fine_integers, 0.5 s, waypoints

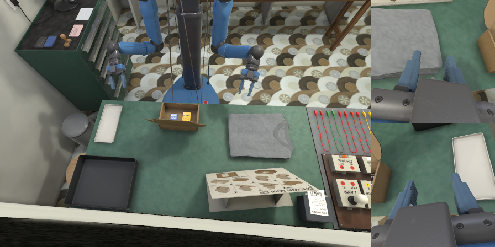R 463 -362 188, 83 17 -53, 15 -98 -9, 59. L 457 363 185, 83 -19 -53, -22 -98 0, 40. Base. Camera 1107 158 1088, -43 -10 -90, -11 99 -6
46252,-36180,18817,-26224,-1305,-14299,5895,45652,36253,18527,26383,-2982,14706,4042,0,0,0

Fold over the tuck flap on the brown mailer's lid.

50511,-28487,23289,-21969,5282,-9273,2795,52541,28488,19533,24162,-8459,12570,2842,19,3,-1
